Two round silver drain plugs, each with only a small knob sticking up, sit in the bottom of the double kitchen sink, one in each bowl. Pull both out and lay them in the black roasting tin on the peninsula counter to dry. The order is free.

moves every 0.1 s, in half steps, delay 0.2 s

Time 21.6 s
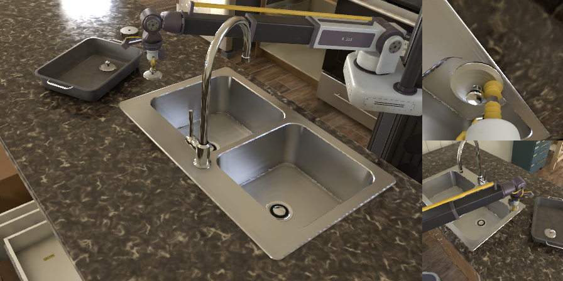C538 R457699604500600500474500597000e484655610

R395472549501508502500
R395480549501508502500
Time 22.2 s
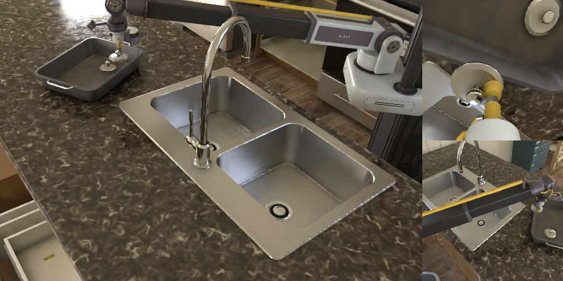C538 R425691619500600500482500598000e452647622

R449574523
R480592508
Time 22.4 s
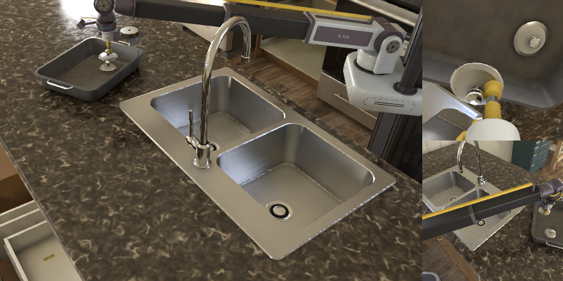C538 R416694623500600500484500599000e442648626

R502592499
R509576494
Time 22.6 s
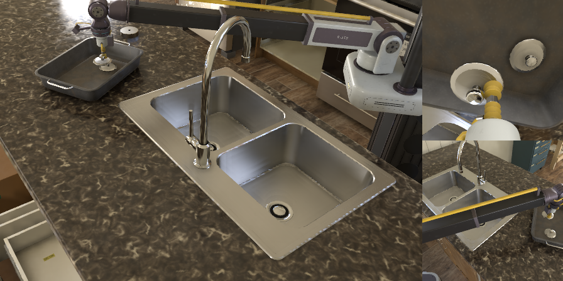C538 R411702625500600500486500599000e436654629

R509554496
R505536496
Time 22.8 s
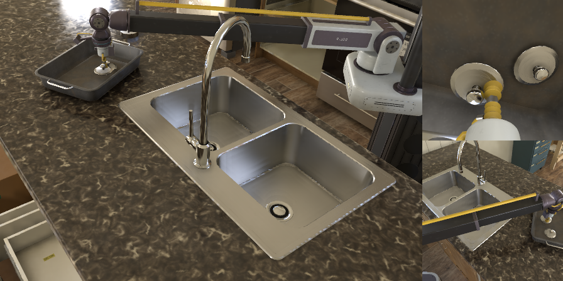C538 R412711625500600500486500599000e436663629

R502518499
R500506500
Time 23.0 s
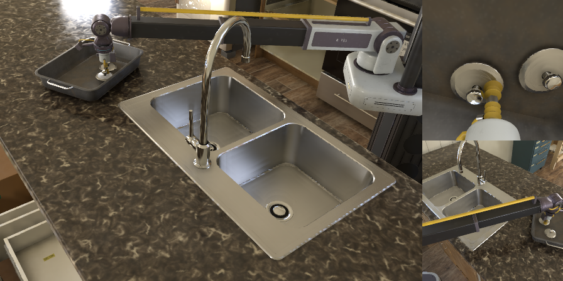C538 R412716625499600500486500599000e437669628

hold
hold
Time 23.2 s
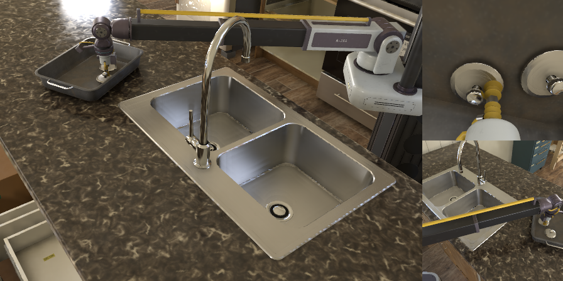C538 R413718625500600500486500599000e438671628

R500498500499500498530
hold
hold
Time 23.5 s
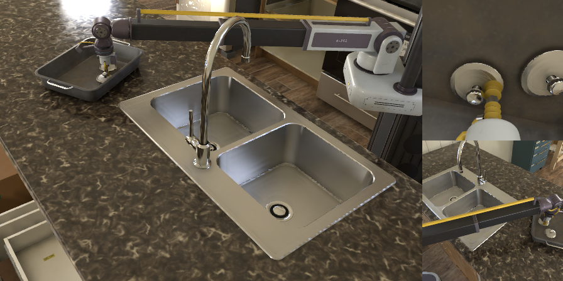C538 R413718625500600500486500599000e437671628

R500498500
hold
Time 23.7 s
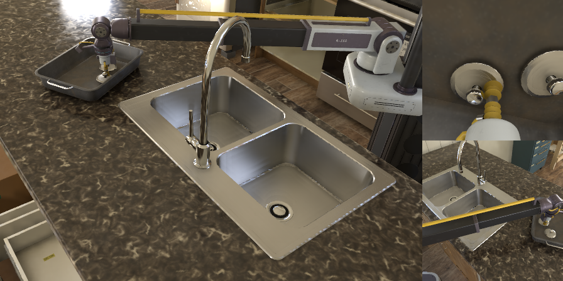C538 R413718625500600500486500599040e437671628

hold
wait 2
R501498508
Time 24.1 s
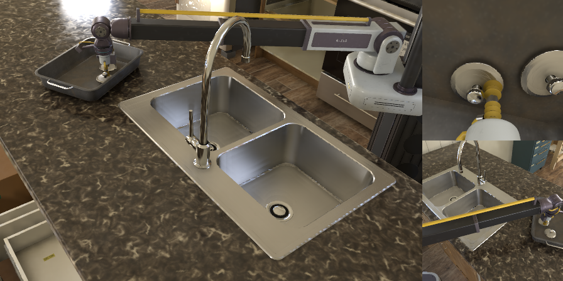C538 R413718625500600500486500599040e437671628

R502492514
R502474514
R502454510
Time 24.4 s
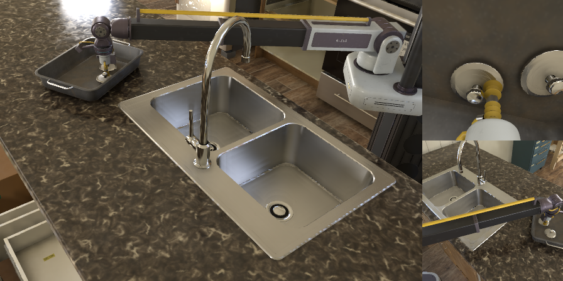C538 R413718625500600500486500599040e437671629

R502432506
R503416503500502500500
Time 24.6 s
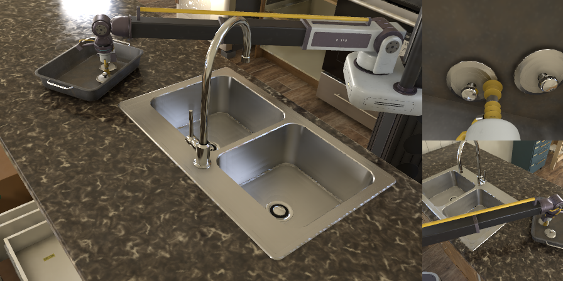C538 R413716627500600500486500599040e437669630

R508406503
R516410502
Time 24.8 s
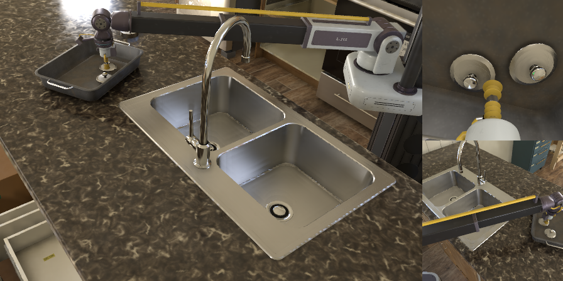C538 R413709627500600500486500599040e437663631

R523420504
R529434503
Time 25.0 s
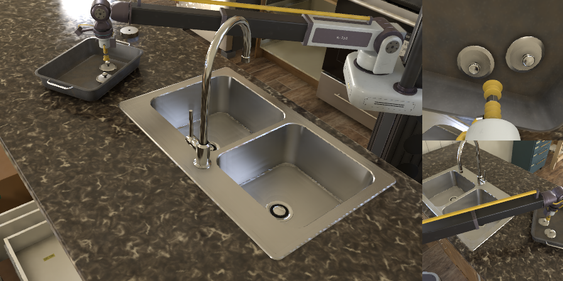C538 R414700627500600500487500599040e438655631

R527448504
R523462504
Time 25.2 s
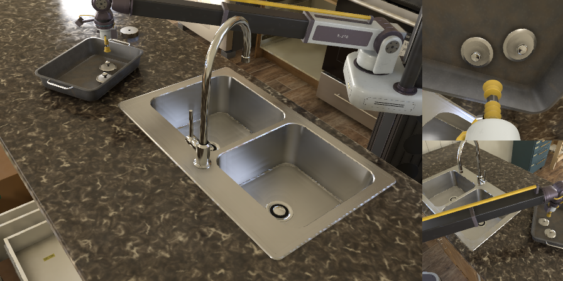C538 R416692628500600500487500599040e440647631

R514478503
hold
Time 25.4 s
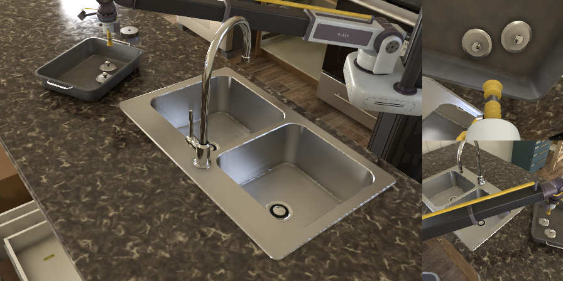C538 R419686628500600500487500599040e443642632

hold
hold
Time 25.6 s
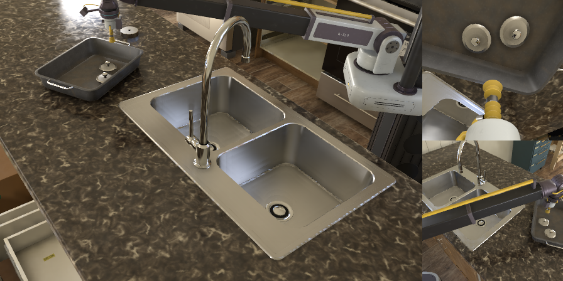C538 R420683629500600500487500599040e444640632

hold
hold
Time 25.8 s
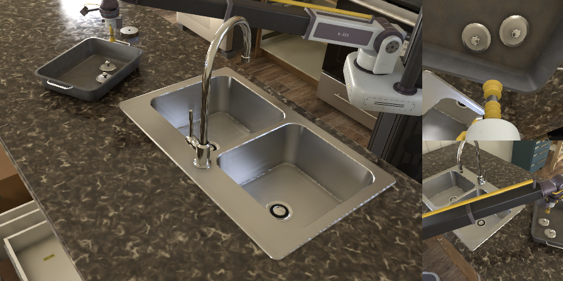C538 R420683629500600500487500599040e445640632

hold
hold
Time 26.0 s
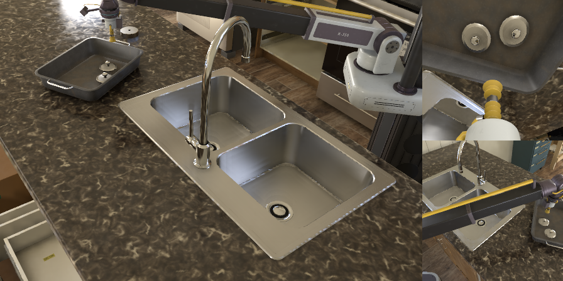C538 R420683629500600500487500599040e445640632

hold
hold
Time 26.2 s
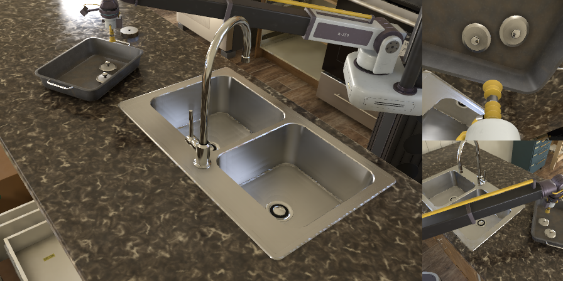C538 R420683629500600500487500599040e444640632

hold
hold
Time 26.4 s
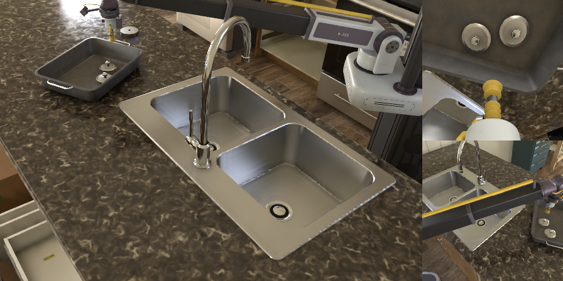C538 R420683629500600500487500599040e444640632

done
